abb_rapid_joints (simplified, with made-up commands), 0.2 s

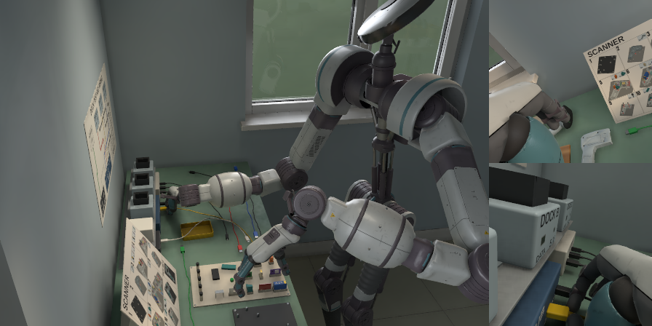R joints 17 14 6 79 -40 -84 111, 597 -588 739, 28 -32 -90, -37 -91 21, 0, tips 23 47 132, 29 70 136, 9 54 86. L joints 42 57 -38 123 41 -81 48, 603 273 1054, 0 0 -100, -100 0 0, 119, tips 21 14 152, 30 -130 154, 6 -130 154. Torso joints 568. Base. Camera 1069 1059 1911, -40 -78 -49, -89 46 1
T_ROB_R: MoveAbsJ [17.2,14.4,6.0,79.3,-39.9,-83.8,111.4], v10, fine, tool0;
T_ROB_R: g_MoveTo 0.0;
T_ROB_R: Set_thumb [22.8,46.8,131.6];
T_ROB_R: Set_index [29.4,69.8,135.5];
T_ROB_R: Set_middle [8.9,54.3,85.8];
T_ROB_L: MoveAbsJ [42.0,57.1,-37.8,123.0,40.6,-80.9,48.3], v10, fine, tool0;
T_ROB_L: g_MoveTo 119.0;
T_ROB_L: Set_thumb [21.4,13.5,151.9];
T_ROB_L: Set_index [29.9,-129.6,153.6];
T_ROB_L: Set_middle [5.8,-130.1,154.5];
Set_torso [568.1];
Set_base [0.0,0.0,0.0];

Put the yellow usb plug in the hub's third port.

T_ROB_R: MoveAbsJ [18.5,14.7,4.8,77.6,-39.8,-84.3,111.6], v40, fine, tool0;
T_ROB_R: Set_thumb [26.5,61.5,123.7];
T_ROB_R: Set_index [30.6,52.0,125.3];
T_ROB_R: Set_middle [8.9,54.2,83.2];
T_ROB_L: MoveAbsJ [41.9,56.9,-38.0,122.6,40.6,-80.8,48.1], v10, fine, tool0;
T_ROB_L: Set_thumb [21.3,13.5,151.9];
Set_base [0.1,0.1,0.0];
